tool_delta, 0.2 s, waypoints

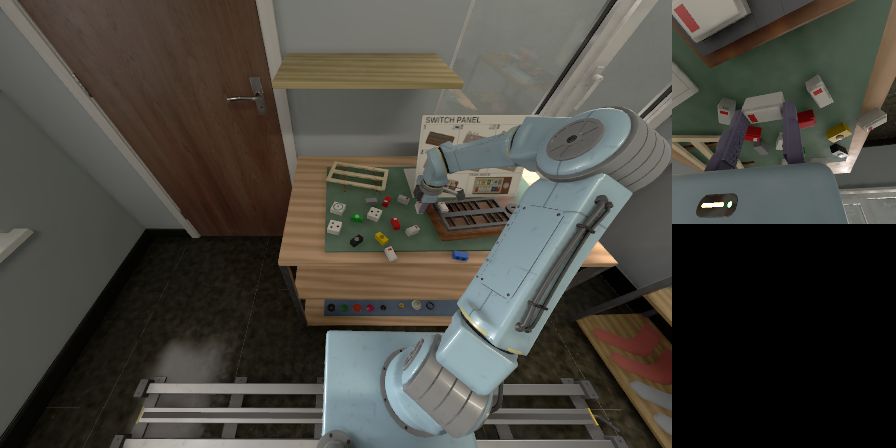R 293 555 528, -1 100 0, -3 0 -100, 41. Base. Camera 636, 0 77 64, 100 0 0

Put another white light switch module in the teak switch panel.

R540496474500500496491 B500500500
